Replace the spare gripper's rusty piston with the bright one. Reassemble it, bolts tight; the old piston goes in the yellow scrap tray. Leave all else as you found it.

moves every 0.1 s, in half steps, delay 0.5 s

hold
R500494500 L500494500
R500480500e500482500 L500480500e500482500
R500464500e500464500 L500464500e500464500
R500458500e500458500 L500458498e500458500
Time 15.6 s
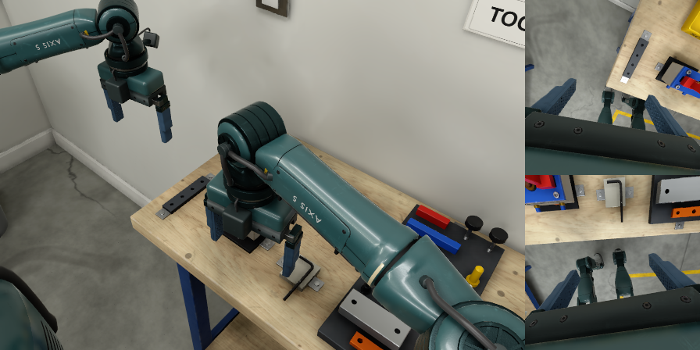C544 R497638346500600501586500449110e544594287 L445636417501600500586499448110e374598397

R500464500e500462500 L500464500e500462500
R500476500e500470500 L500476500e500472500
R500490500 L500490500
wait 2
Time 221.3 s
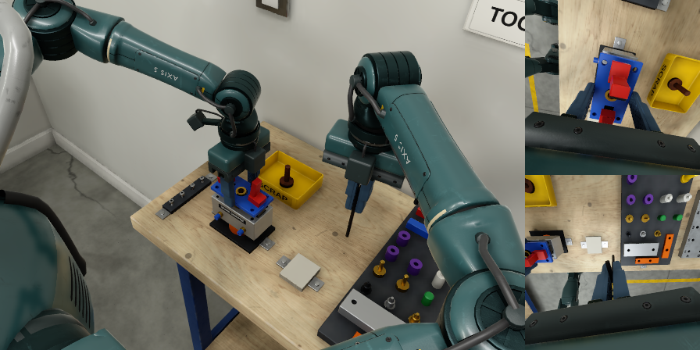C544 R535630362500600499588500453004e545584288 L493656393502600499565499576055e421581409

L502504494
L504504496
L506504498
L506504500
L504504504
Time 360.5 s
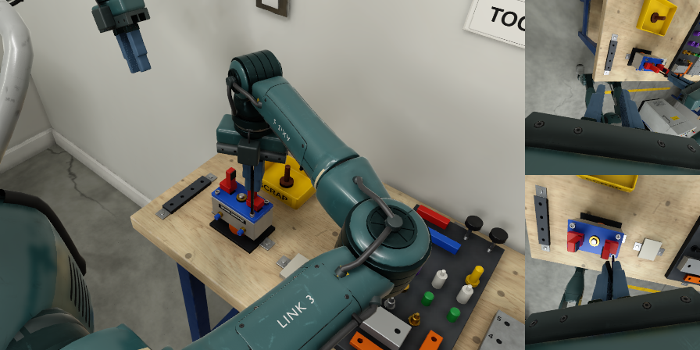C544 R496644385499600498597500478004e531599319 L444617437528590466569457442025e366585418

R504504496500616500500
R502504494500616500500
R500504494500616500500
R500504494500616500500
R498504494500616500500
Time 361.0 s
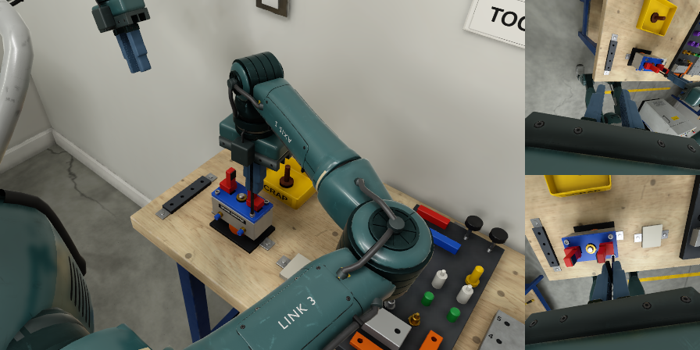C544 R497644385499600499577500436004e532599319 L444617437528590466569457442025e366585418

R496504496500616498500
R496504496500616498500
R494504498500614500500
R494504498502614500500
R494504500502616498500
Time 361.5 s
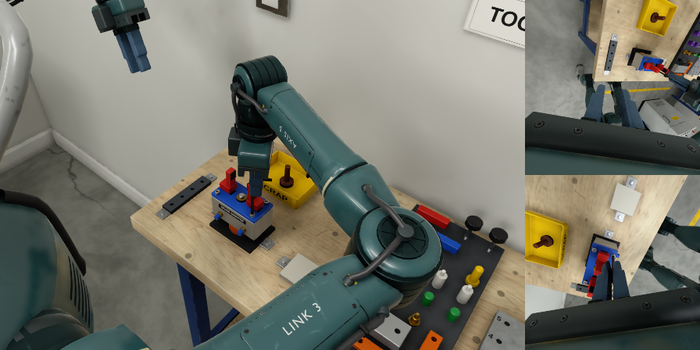C544 R498644383498600500476500403004e533599317 L444617437528590466569457442025e366585418

R494504502500616498500
R494504504500616500500
R496504504502616500500
R496504504502616498500
R496504506500616498500
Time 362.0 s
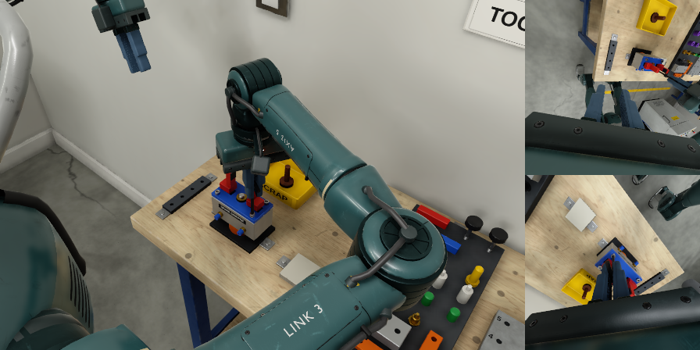C544 R497644382500600501406500466004e534598316 L444617437528590466569457442025e366585418

R498504508500616498500
R500504508500616498500
R502504508500616498500
R502504506502616498500
R504504506502616498500
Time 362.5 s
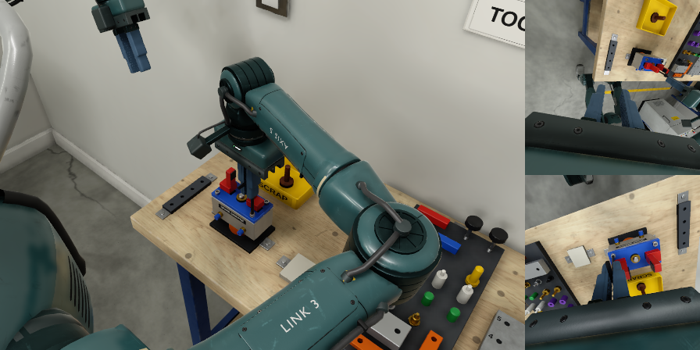C544 R495644382501600501436500577004e533598317 L444617437528590466569457442025e366585418

R504502506500606500500
R504496504500560500500
R500488500500502500500
R498486498500446500500
R498494496500406500500
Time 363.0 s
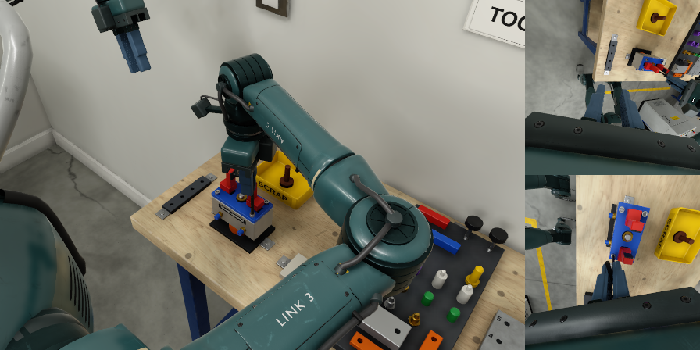C544 R494644384502600499540500592004e531597319 L444617437528590466569457442025e366585418

R498500494500388500500
R500500494500386500500
R500500494500386502500
R502500494500386502500
R504500496500386500500
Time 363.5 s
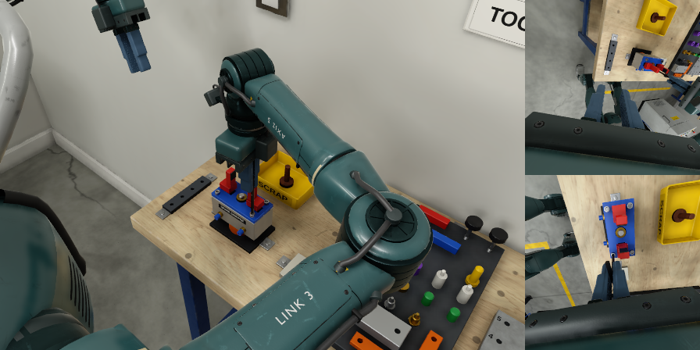C544 R495642384501600499548500588004e531596319 L444617437528590466569456442025e366585418

R504500496500386500500
R504502496500386502500
R504502498500386502500
R506500498500386500500
R506500500500386500500
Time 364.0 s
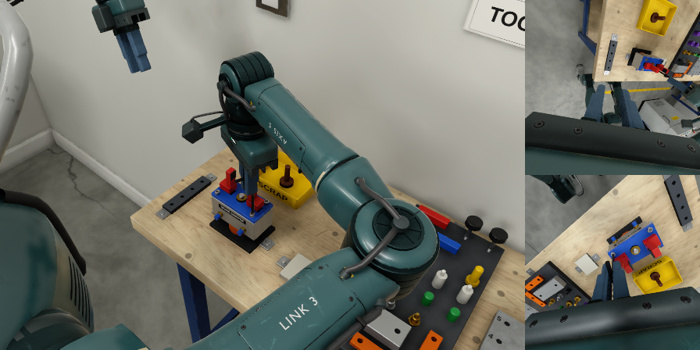C544 R495642383501600501444500583004e532597318 L444617437528590466569456442025e366585418

R506500502500386502500
R506500502500386502500
R504500504500386500500
R504500506500386500500
R502500506500386502500
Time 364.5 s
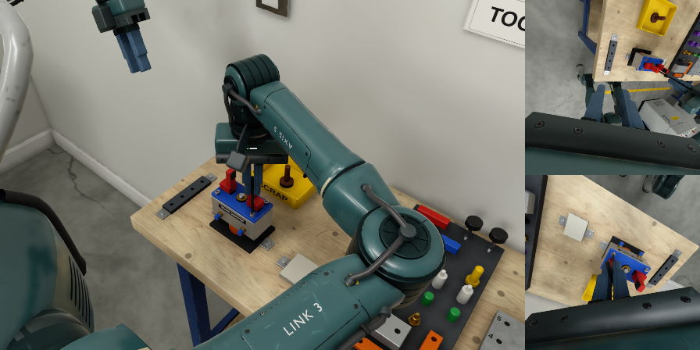C544 R496643382500600502401501489004e534598316 L444617437528590466569456442025e366585418

R500500506500386502500
R500500506500386500500
R500500504500386500500
R498500504500386500500
R496500506500386500500
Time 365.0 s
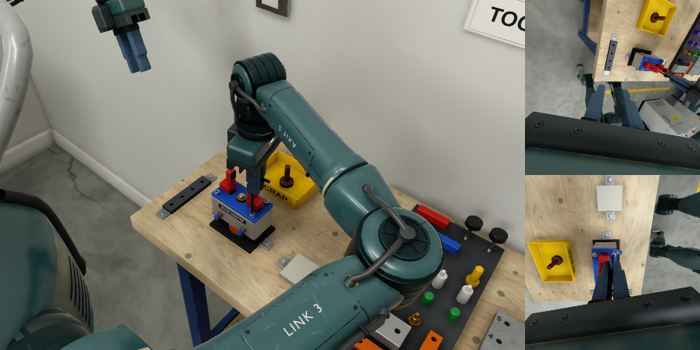C544 R498643383499600501464500407004e534599316 L444617437528590466569456442025e366585418

R496500504500386500500
R496502502500394502500
R496508502500434500500
R498512502500476500500
R500508500
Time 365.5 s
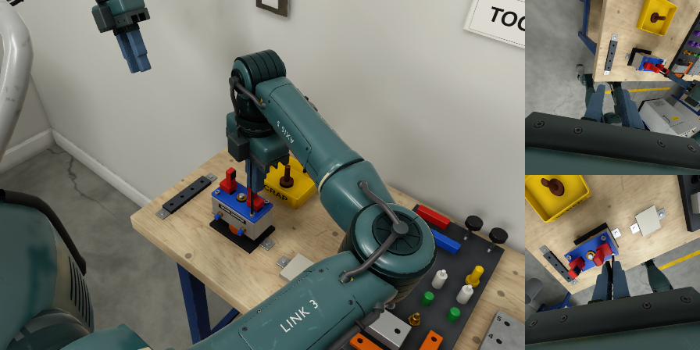C544 R497643385499600499566500425004e532599318 L444617437528590466569457442025e366585418

R500504500
hold
hold
R502502498500550500500
R504502498500600500500
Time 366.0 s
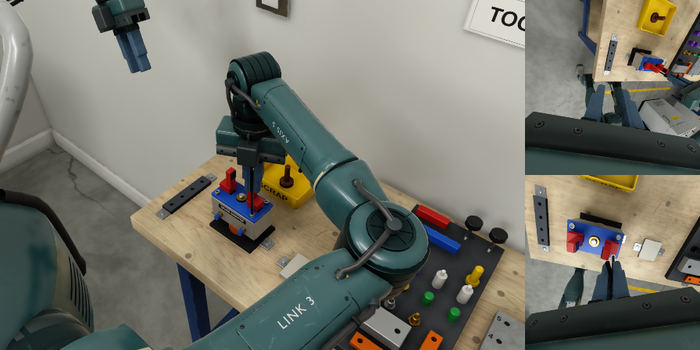C544 R496644385499600498598500478004e531600319 L444617437528590466569457442025e366585418

R504502496500614500500
R504502496500614500500
R502502494500616500500
R500502494500616500500
R500502494500616500500
R498502496500616500500
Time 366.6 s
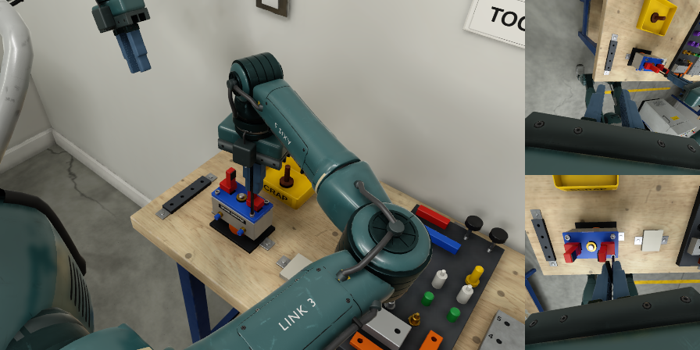C544 R497644385499600499583500444004e532600319 L444617437528590466569457442025e366585418

R496504496500616500500
R496504496500616500500
R494504498500616500500
R494504498500616498500
R494504500500614498500
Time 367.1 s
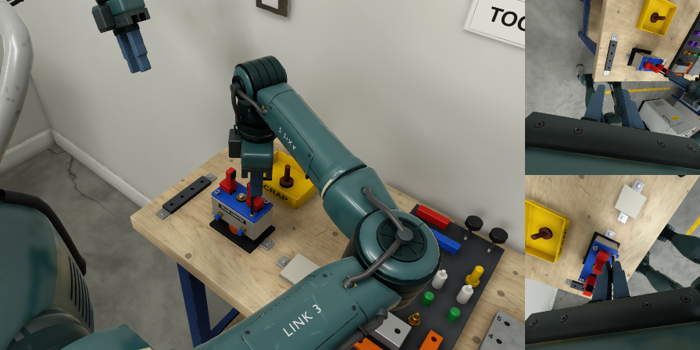C544 R498644383498600501487500401004e533600317 L444617437528590466569457442025e366585418

R494504502502614500500
R494504502502616500500e498490502
R494504504500616498500
R496504506500616498500
R498504506500616498500
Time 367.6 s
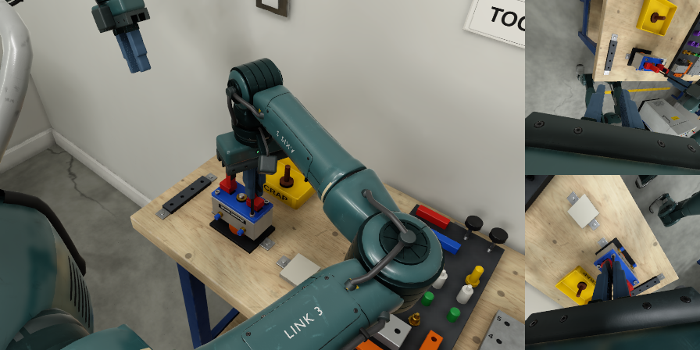C544 R497644382500600501406500467004e534600316 L444617437528590466569457442025e366585418

R498504506502616500500
R500502508500616498500
R500502508500616498500
R502502508500616498500e496506506
R504502506500616498500
